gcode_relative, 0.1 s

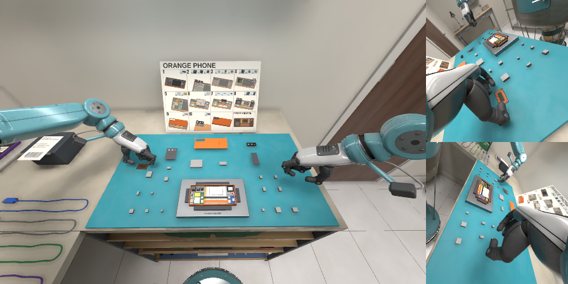R 384 -244 96, 0 1 -100, 42 91 1, 13, tips 18 27 106, 17 67 108, 6 43 74. L 483 264 19, -19 2 -98, 7 100 1, 29, tips 16 -16 107, 16 -77 108, 6 -43 74. Base. Head 0 46. Camera 168 0 466, 70 0 -72, 0 -100 0

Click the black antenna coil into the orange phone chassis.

T1 G91 G1 X0.0 Y0.0 Z0.0 A0.0 B0.0 C0.0 S13.3
T2 G91 G1 X0.2 Y0.0 Z-5.1 A0.0 B-0.5 C0.0 S28.9
